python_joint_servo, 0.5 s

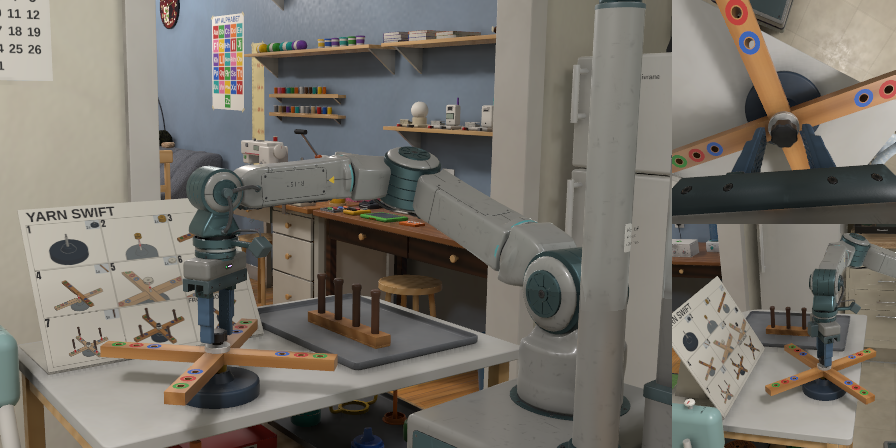R joints 11 71 89 95 109 -88 -121, 497 312 944, 0 0 -100, -42 91 0, 42. Torso joints 497. Camera -580 978 1310, 75 -64 -15, -64 -76 1
arm.servo_j([0.192, 1.239, 1.555, 1.656, 1.897, -1.528, -2.118])
arm.gripper.move(0.042)
torso.move(0.497)

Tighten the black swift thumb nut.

arm.servo_j([0.193, 1.239, 1.555, 1.655, 1.897, -1.527, -2.119])
arm.gripper.move(0.021)
